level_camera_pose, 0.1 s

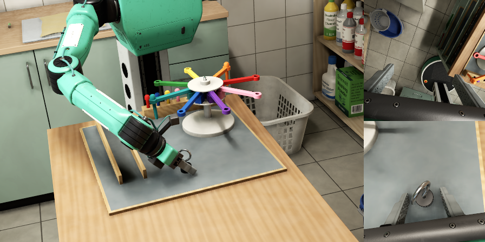R -72 907 1467, 57 75 34, 52 -1 -85, 58. L 371 555 1896, 0 100 0, -90 0 -44, 110. Base. Camera 1794, -4 46 89, 100 9 0
R482727617557575534552499415058 L593639724500600500410500456110 B500500500

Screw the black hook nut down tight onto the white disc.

R482726617538588529562499422058
